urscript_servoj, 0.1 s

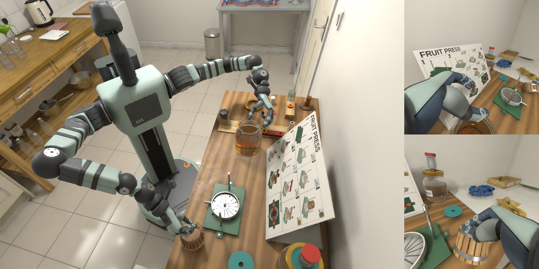R joints 114 31 49 103 20 26 9, 609 -65 104, 24 63 -74, 94 -34 1, 0, tips 15 39 103, 21 42 105, 5 45 106, -9 31 49. L joints 140 106 66 113 57 -19 -35, 438 363 218, 19 -80 -57, -97 -24 1, 56, tips 13 -5 104, 20 -73 105, 6 -73 105, -8 -34 55. Torso joints 664. Base. Camera 920 -127 894, -61 29 -74, 53 84 -10
servoj([1.9876, 0.5382, 0.8587, 1.7975, 0.3527, 0.4579, 0.1500]) # right
rq_move(255) # right
set_thumb([0.015, 0.039, 0.103]) # right
set_index([0.021, 0.042, 0.105]) # right
set_middle([0.005, 0.045, 0.106]) # right
set_ring([-0.009, 0.031, 0.049]) # right
servoj([2.4409, 1.8441, 1.1492, 1.9778, 0.9958, -0.3350, -0.6036]) # left
rq_move(79) # left
set_thumb([0.013, -0.005, 0.104]) # left
set_index([0.020, -0.073, 0.105]) # left
set_middle([0.006, -0.073, 0.105]) # left
set_ring([-0.008, -0.034, 0.055]) # left
set_torso([0.664])
set_base([0.000, 0.000, 0.0000])

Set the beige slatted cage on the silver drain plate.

servoj([2.0788, 0.5670, 0.8757, 1.9597, 0.4035, 0.4968, 0.1842]) # right
set_thumb([0.017, 0.066, 0.086]) # right
set_index([0.017, 0.032, 0.102]) # right
set_middle([0.003, 0.028, 0.095]) # right
servoj([2.4400, 1.8422, 1.1455, 1.9748, 0.9924, -0.3350, -0.6050]) # left
set_ring([-0.008, -0.034, 0.056]) # left
